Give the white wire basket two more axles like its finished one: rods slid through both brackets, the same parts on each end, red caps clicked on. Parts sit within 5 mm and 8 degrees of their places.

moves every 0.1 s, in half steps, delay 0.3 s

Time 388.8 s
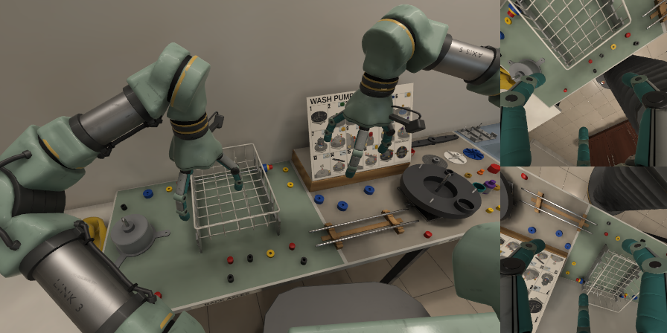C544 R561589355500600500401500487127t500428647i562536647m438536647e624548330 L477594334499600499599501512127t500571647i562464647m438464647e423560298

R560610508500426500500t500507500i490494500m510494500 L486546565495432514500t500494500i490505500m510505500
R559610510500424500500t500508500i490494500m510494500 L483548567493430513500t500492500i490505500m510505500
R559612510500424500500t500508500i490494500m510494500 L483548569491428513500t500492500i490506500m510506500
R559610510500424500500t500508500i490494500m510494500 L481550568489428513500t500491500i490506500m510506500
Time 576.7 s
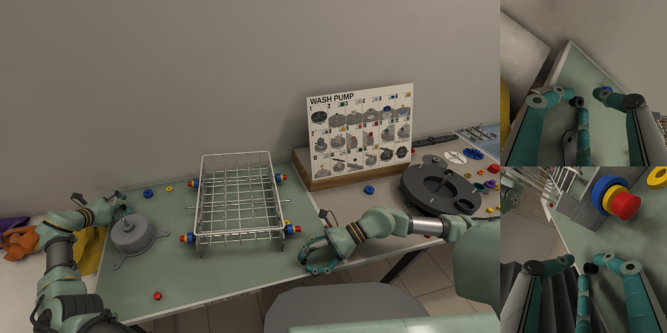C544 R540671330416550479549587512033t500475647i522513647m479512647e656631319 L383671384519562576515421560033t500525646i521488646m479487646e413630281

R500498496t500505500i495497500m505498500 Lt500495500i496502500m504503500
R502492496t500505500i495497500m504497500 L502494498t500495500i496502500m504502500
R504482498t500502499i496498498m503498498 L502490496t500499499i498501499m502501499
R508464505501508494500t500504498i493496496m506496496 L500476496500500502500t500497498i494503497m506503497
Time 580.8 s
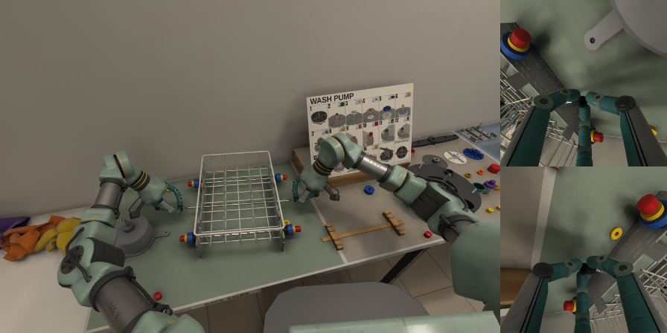C544 R543665381464593497407464493012t500489645i514506646m485505646e619623341 L437665374549587503413549494013t500512644i515494646m485494646e420617303

L506498497
L506500497
R500500496
R500500496500500502500 L506500497500500498500
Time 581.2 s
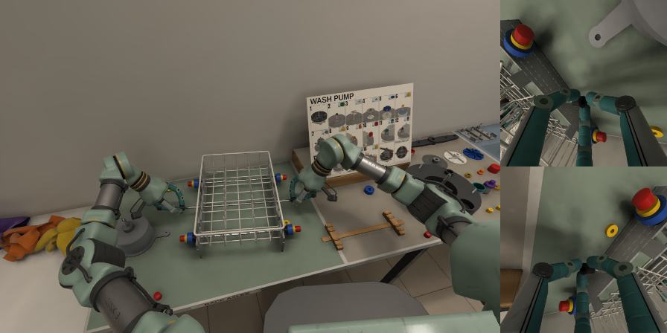C544 R541665381461592497408461493012t500489645i514506646m485505646e618624340 L438665374551586503414551494013t500512644i515494646m485494646e420618302

R500502498499500510500 L506500497501500490500
R500502498498500520500 L506502497502500480500
R498504498497500528500 L506502499503500472500
R496504498499500530500 L510504499503498470500
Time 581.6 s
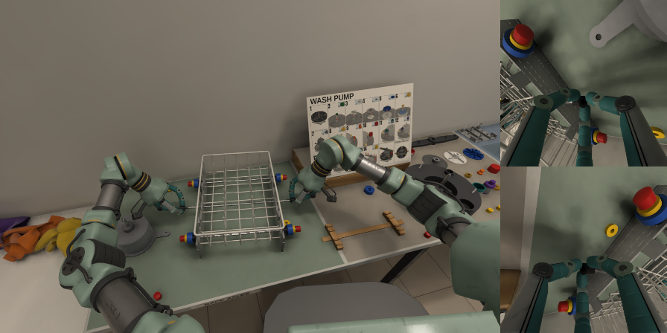C544 R540666381461592497408461493012t500489645i514506646m485505646e618625340 L439665374552586503415552495013t500512644i515494646m485494646e420618302

R490502497 L514502497502498478500
R484500496 L520500498
R478498496499500506500 L524496496
R478498496 L524496498
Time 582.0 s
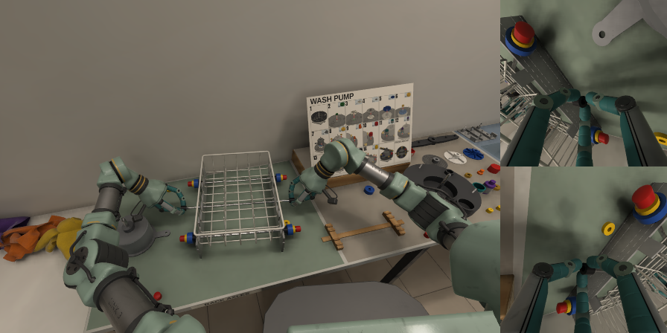C544 R539666381450587496414450494012t500489645i514506646m485505646e621630338 L440666375562579504421562495013t500512644i515494646m485494646e422620303

R484498496 L520496498
hold
hold
hold
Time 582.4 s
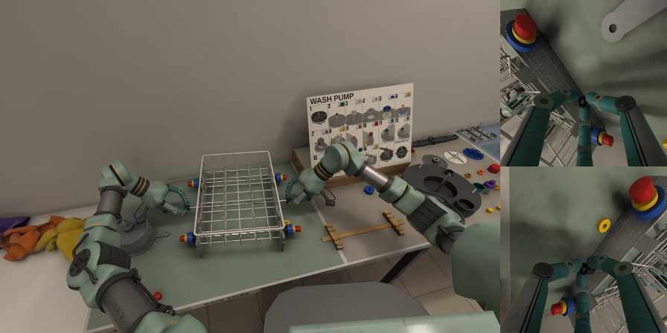C544 R536666381445584496416445494012t500489645i514506646m485505646e620632337 L443666375566575505425566495013t500512644i515494646m485494646e422621303

hold
Rm507499498
Ri495499498m505499498 Li496500498m504500498
Ri498500500m502500500 Li499500499m501500499
Rt500499500i501500500m499501500 Lt500501500i501500500m499500500
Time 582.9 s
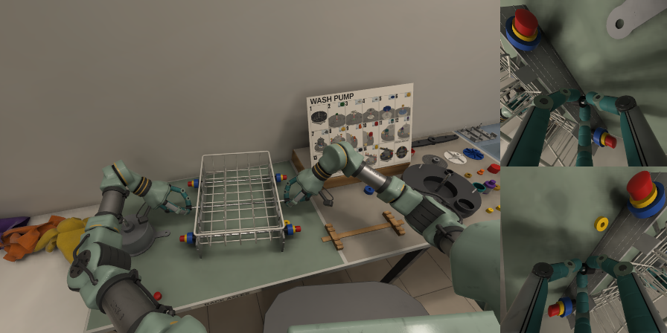C544 R535666381445584496417445494012t500488645i514506646m485505646e619632337 L444666375566575505425566495014t500513645i515494646m485494646e422622303

R506496497t500498500i502501500m498501500 L500494496t500502500i502499500m498499500
R516490500500498498500t500496500i503502500m497502500 L494492497500502500500t500504500i503498500m497498500
R534480505501492490500t500495500i504503500m497502500 L480482496499504506500t500505500i504497500m496497500
R551468515504480478500t500491501i506505500m495505500 L468474497501510514500t500508501i505495500m495495500
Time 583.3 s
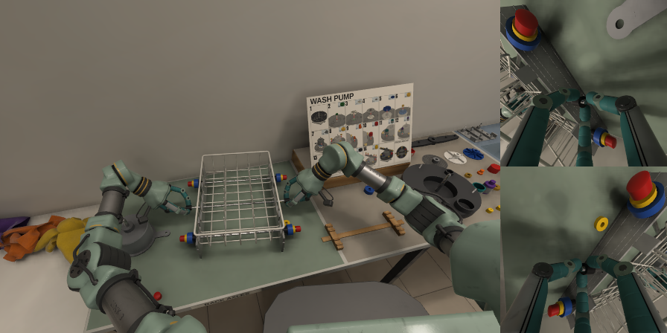C544 R535666381445584496417445494014t500488645i515506646m484506646e619632337 L444666375566575505425566495015t500513645i516494646m484494646e422622303

R560464522506464464500t500491501m496505500 L466464501503524530500t500507502i504496501m496495501
R566460527511450453500i503504500 L466458503505538549500t500506502i502497501
R574466525515434445500t500497501i501502501 L465460507512554561500t500503501
R588470523524422442500m499501501 L457468508521568570500t500502500i500499500
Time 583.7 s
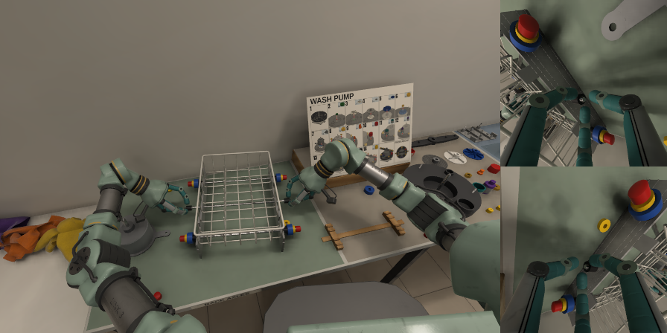C544 R538665382449586495415449490024t500481645i519509646m481508646e620629338 L441665375564577503423564496026t500519645i520491646m481491646e422620304

R599478518530412443500 L449478511529578571500
R607482515535408447500m500501500 L442486512537582568500
R611488511541406454500 L440492516542584562500e478494474
R614492507544406458500t500499500 L438498520546584559500
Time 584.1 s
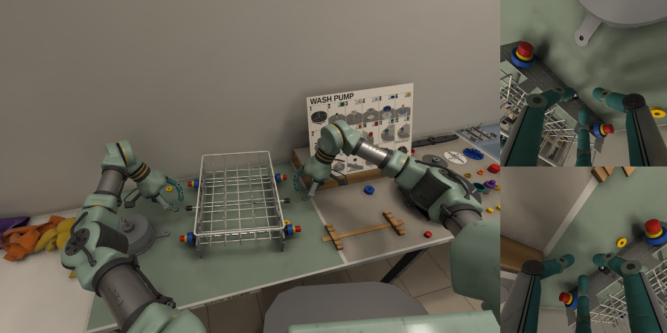C544 R550660386476597490412474460034t500475647i522512647m478512646e617610344 L435660376540592495411540520034t500525647i522488647m478488646e423610308

R616496505548406467500 L439500526551584555500
R618498506551408473500 L439502530555584550500
R624502508554410481500 L438504534560584544500
R626502508556414487500 L438504536563584536500
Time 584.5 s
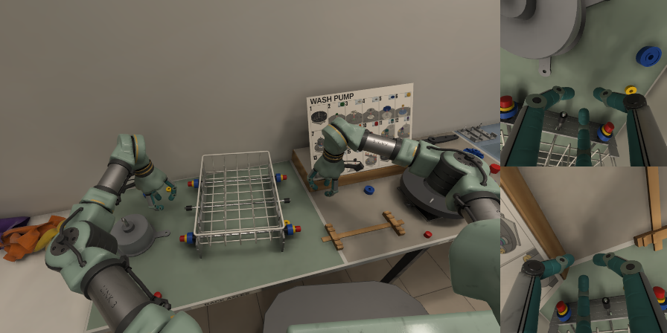C544 R567658389504600506440507420034t500475647i522512647m478513646e623599344 L424659379505600506422501563034t500525646i522488647m478488647e419607304

R632506511555416495500 L440506538565584529500
R632510511554420501500 L440506540568582523500
R625512512548430507500 L442508538565576514500
R615514513543438510500 L446508535559566510500
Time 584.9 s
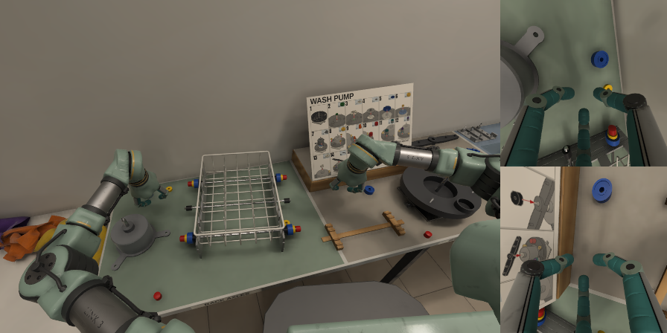C544 R586659392506593537486537408035t500474647i522512647m478513646e645597336 L413660385491592537461462584034t500526646i522488647m478488647e412610292

R597514514535450512500 L451508531550554503500
R581516512529460511500 L457512528542544500500
R557520514521472508500 L469518525532532499500
R535526514513482507500 L484524521522522500500
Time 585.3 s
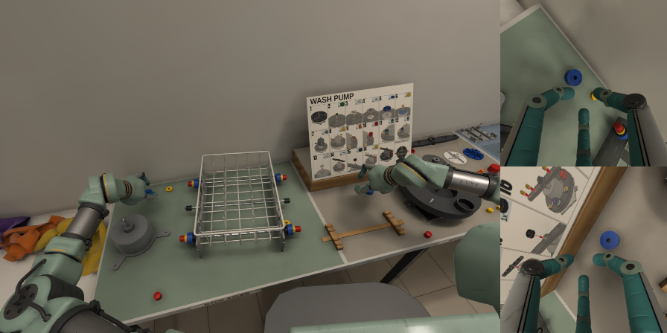C544 R603660394488581557517558420035t500474647i522512647m478513646e668604316 L406661391503577564498436577034t500526646i522488647m478488647e409616282

R517522512508490505500 L495520514
hold
L502502502
hold
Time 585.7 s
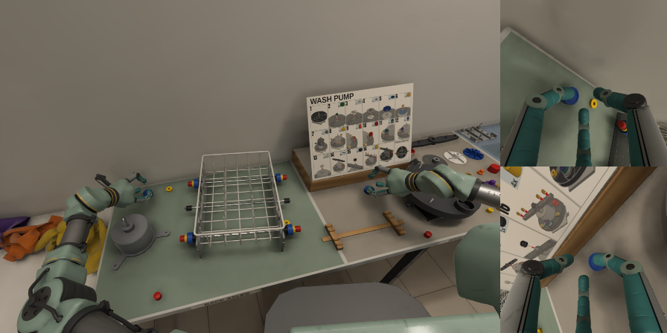C544 R615664397470571564530571436035t500474647i522512647m478513646e676607305 L400664397520561577515421559034t500526646i522488647m478488647e412622285

hold
hold
R496510500t500494500i506504500m494503500 L504508502t500507500i506496500m494496500
R492522503502500498500t500492500i508505500m492505500 L505518507t500509500i508495500m492495500
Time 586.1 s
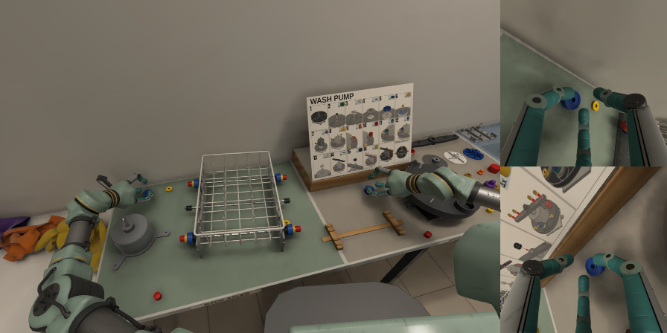C544 R616666398467570564530572437035t500474647i522512647m478513646e676608305 L400666398522559578517419557034t500526646i522488647m478488647e413624287

R489528505t500493500m493504500 L507526509
R489526507 L507524509
R494518503 L506516505
hold
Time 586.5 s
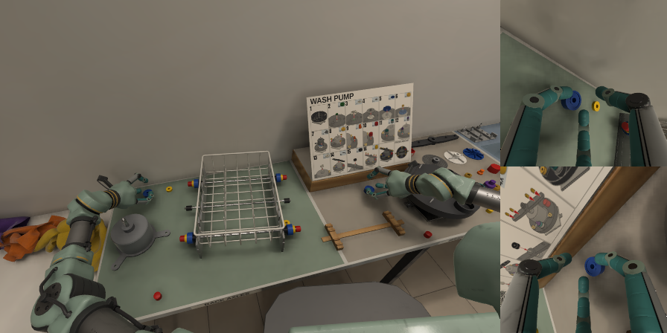C544 R615667398468570564531572437045t500469647i526515647m474515646e676609305 L400667398522559578517419557045t500531646i526485647m474485647e414624287

L502500498
hold
hold
R500500498t500505500i496498500m503498500 L502498500t500496500i496502500m504502500
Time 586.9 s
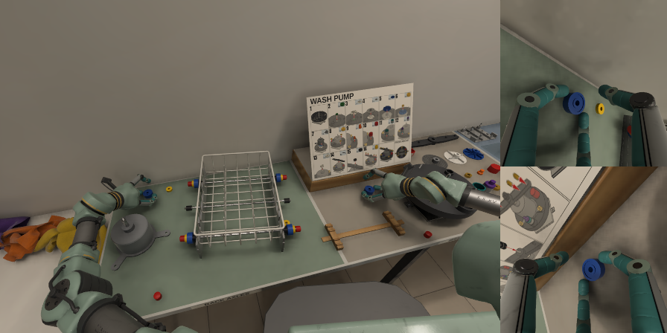C544 R614671399468569565531572438053t500466647i530517647m470517646e674611307 L401671400522559578517419557052t500534646i530483647m470483647e415626289

R500502500i495497500m504498500 L502500500
Rt500505500m504498500 Lt500495500i496502500m504502500
Rt500505500i495497500m504498500 Lt500496500i496502500m504502500
R500492496t500504500i496498500m504498500 L502494496t500496500i496503500m504502500
R501484494t500503500m504498500 L502490496t500499500i498501500m502501500
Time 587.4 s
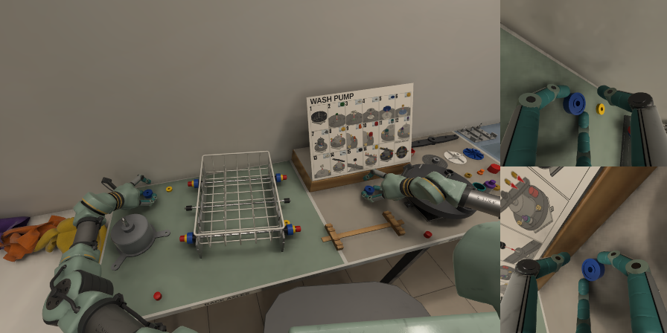C544 R614671399468569565531572438047t500469647i527516647m472516646e674612307 L401671400522559578517419557047t500531646i527484647m473484647e416626290

R497472492496504500500t500502499i497498498m502498499 L503476492500498500500t500496499i494503498m506503498
R487464487490512497500t500504498i493496497m506497498 L505462488496494500500t500495498i493504497m507504497
R470466483482522496500t500501500i498500500m503499500 L512458483488482503500i493504497m507504497
R452472479472534495500t500499501 L520464478478470504500t500497499
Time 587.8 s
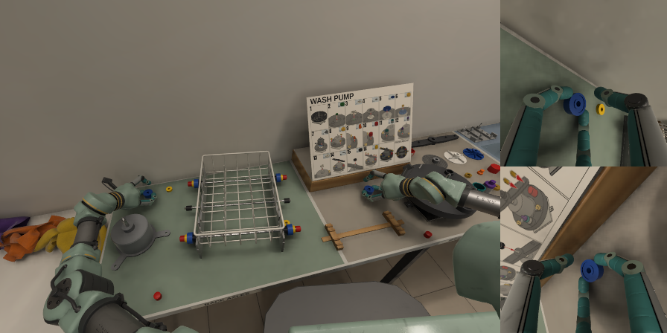C544 R614671399468569565531572438038t500474647i523513647m476514647e674612307 L401671400522559578517419557039t500527646i524487647m476486647e416626290

R436482476464542496500m503499500 L531474475470458503500e479462484
R428488473460550498500i497500500m504499500 L539482474464450502500
R423492470456554500500e416470592 L541486474458442500500
R413494467449560503500i496500499m504499499 L545486472450430497500
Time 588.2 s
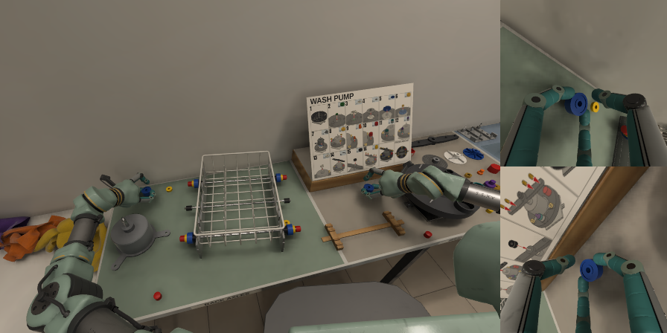C544 R610666397475575562526567430036t500476646i523512647m476513647e673609310 L402666398516563576513423562032t500522645i522489645m477489646e412622286

R403494466445566511500 L549486469444418492500
R393494463442572518500i495500498 L554484465439410484500
R391494465441574526500i495499498m504499499 L556484463438406478500
R391492467446574537500 L556484461441406468500
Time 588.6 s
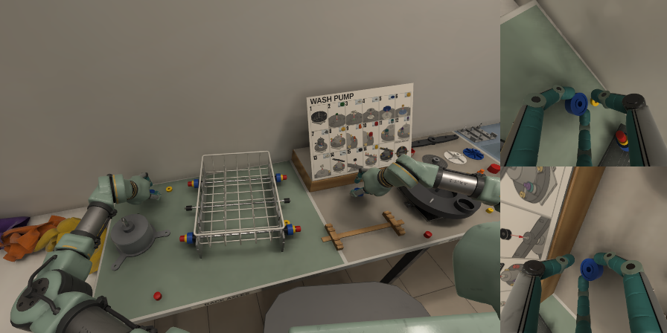C544 R601666393488586550508551414036t500475647i524513648m477513648e661605323 L407665395499576564497436576032t500522644i522489645m477489646e411617287

R392492473453574546500i495499498m505499498 L558486462444406460500
R396490478461574552500i494499498 L558486460448406453500
R397488482466574557500 L558488460455408447500
R399488484472572560500 L556488457464410442500
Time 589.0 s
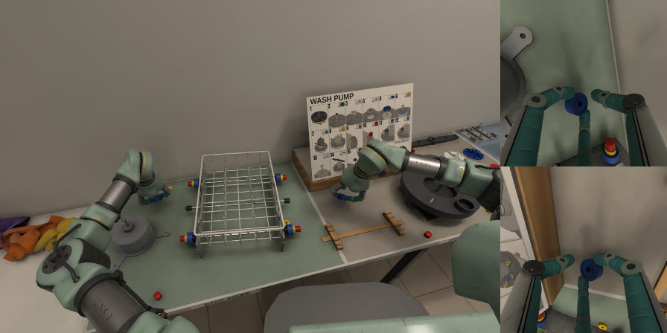C544 R585665388494597525470522407036t500475647i523513647m477513647e645605334 L414664389484593533455463582032t500521644i522489645m477489646e417611301

R401490486478572560500m506499498 L554490457470412441500
R407492487482566557500i493500498 L548492461479418444500
R415494488489560553500 L542496464485428448500
R429498489493550546500 L533500469492440457500
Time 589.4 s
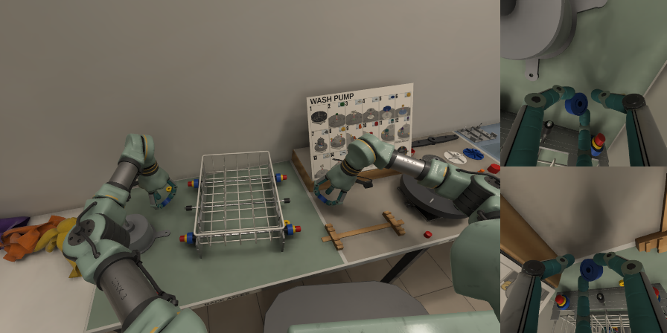C544 R565664384470595510431486429035t500475647i523512647m477512647e639614336 L424663381504600499412504548032t500521644i522489645m477489646e424608310

R443502490496540538500i493499498 L529504473496452463500
R459510492499528526500 L524512480498468476500
R472518495500518516500i492499498m507499498 L517518488499480486500
R486518497 L513518493
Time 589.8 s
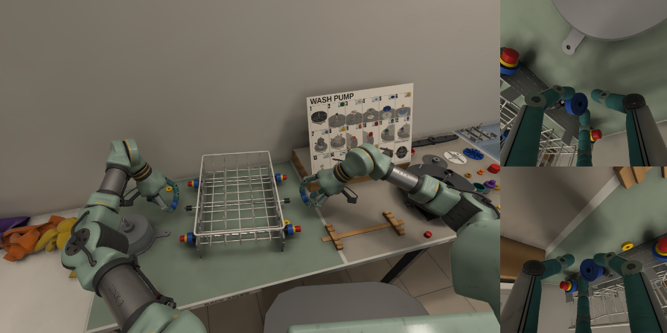C544 R550663382449584516419459457035t500475647i523513647m477512647e637627333 L431662376533594498406533508032t500521644i522490645m477489646e422612307

L506510497
R500504498
Ri492499497
Ri491499497m508499498
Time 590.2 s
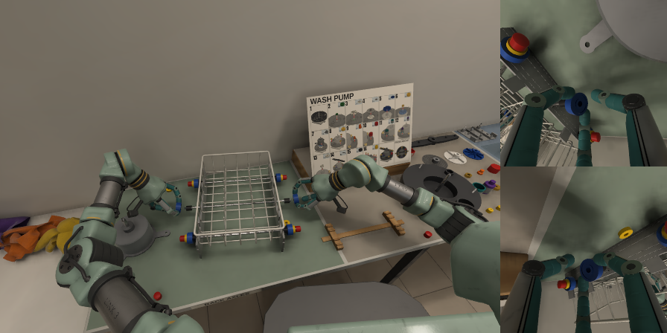C544 R544666382442578523420450468035t500475647i523513647m477512647e636635330 L435665374543590502410543494032t500521644i522490645m477489646e420617302

hold
L502498498502500498500
R496496498500498500500 L508498497502500496500
R492494497500496500500 L516498498503500492500
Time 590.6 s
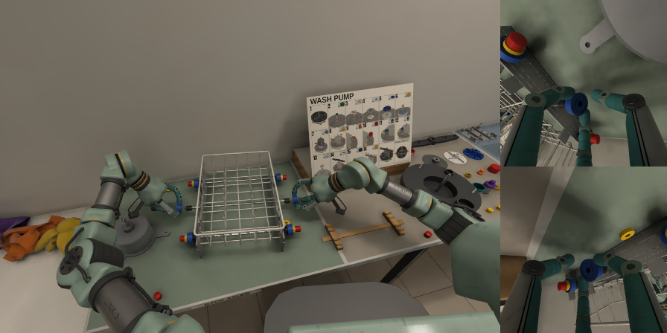C544 R544666382442578523420449468035t500475647i523513647m477512647e636636330 L435666374543590503410543493032t500521644i522490645m477489646e420617302

R488494497m509499498 L519496496503500492500
R490494497 L518496498
R492496497i491499497
R496498498i490499497m509499497 L510498497
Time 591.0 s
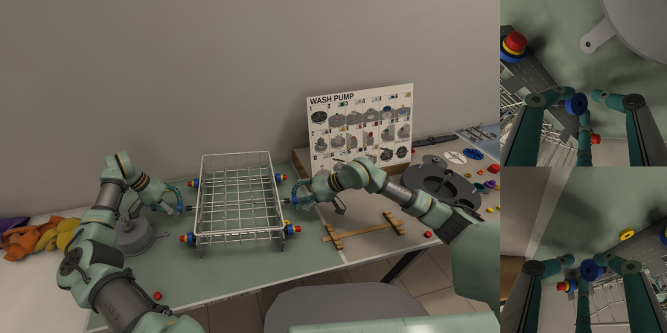C544 R544666382442578523420450467035t500475647i522512647m477513647e635635330 L435666374544590503411544494032t500521644i522490645m477489646e420618302

R498500498
R498500498m510499497 L506500497
hold
R500500498500500502500m510499497 L504500498500500498500
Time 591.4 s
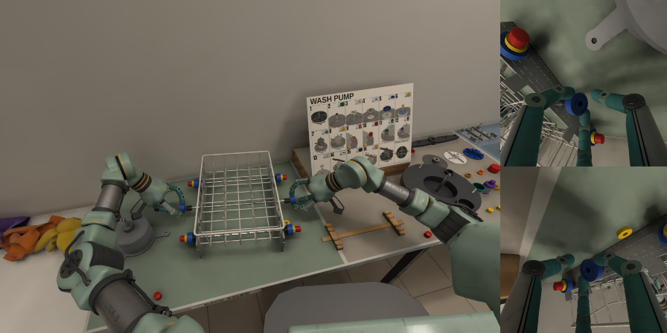C544 R542666382441578522420450466035t500475647i522512647m477513647e634635331 L437666374547588504412547494032t500521644i522490645m477489646e420619301

R500502498499500510500 L504500498501500490500
R498504498500500518500 L506502499502500482500
R496506498499500526500i489499497 L508504497501500474500
R494506495499500530500m510499496 L512504497503500472500
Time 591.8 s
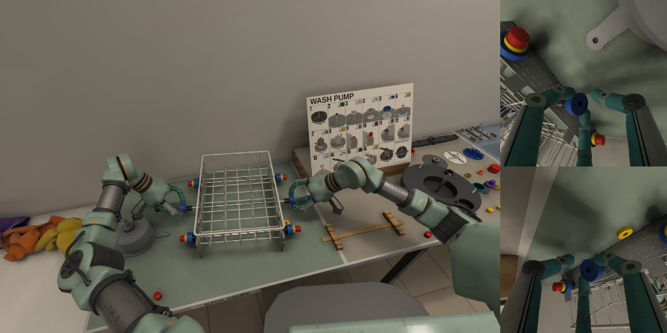C544 R541666382441578522420450466035t500475647i522512647m478513647e634636331 L438666374547588504412547494031t500521644i522490645m477490646e420619301

R490504497498500524500 L516502498502500476500
R486502497 L518498498
R482498496m511498497 L520496498
R480498496 L520496498
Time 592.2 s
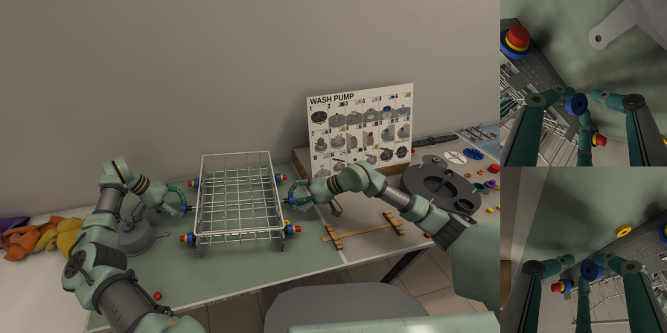C544 R540667382433571522427441467035t500475647i522513647m478513647e635641327 L439667374557582504418557494031t500521644i522490645m477490646e421620302

L518498498
R492498497
hold
Ri488499497 L504496498
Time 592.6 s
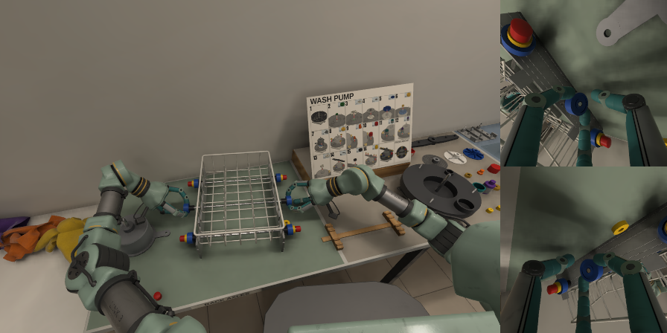C544 R538668381429567521431436467035t500475647i522513647m478513647e633644326 L442667374562578505422562495031t500521644i522490645m477490646e421622302

Ri488499496
hold
Rm512498496
hold
